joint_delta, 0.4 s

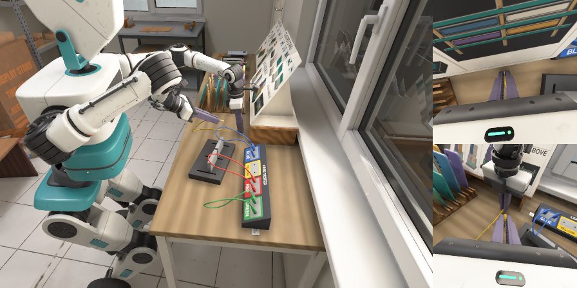R joints 117 -13 -117 109 -132 74 125, 473 132 98, 82 20 -54, 24 -97 0, 7. L joints 89 30 -91 77 -95 81 36, 587 164 23, 15 -3 -99, -21 -98 0, 8. Torso joints 224. Base. Camera 417 -762 657, 5 79 -61, 100 -7 0

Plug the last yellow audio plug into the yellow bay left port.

R577581596488663483368493 L562488538464563580484493 B500500500
